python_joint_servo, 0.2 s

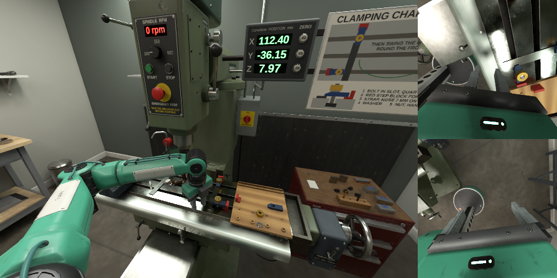R joints 162 71 -124 110 -57 115 -140, 393 -423 380, 0 0 -100, 0 -100 0, 110. L joints 70 65 -68 120 83 -96 -54, 492 323 60, 2 0 -100, 96 -29 2, 34. Torso joints 676. Base. Head 32 24. Camera 132 49 552, 77 48 -41, 53 -85 0
right.servo_j([2.824, 1.238, -2.163, 1.926, -0.999, 2.013, -2.442])
right.gripper.move(0.110)
left.servo_j([1.215, 1.135, -1.195, 2.092, 1.447, -1.671, -0.948])
left.gripper.move(0.034)
torso.move(0.676)
base.move(0.000, 0.000, 0.000)
head.move(0.559, 0.417)

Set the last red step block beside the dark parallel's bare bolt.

right.servo_j([2.824, 1.241, -2.163, 1.929, -0.999, 2.012, -2.441])
left.servo_j([1.244, 0.969, -1.208, 1.966, 1.421, -1.702, -0.760])
left.gripper.move(0.037)
torso.move(0.677)
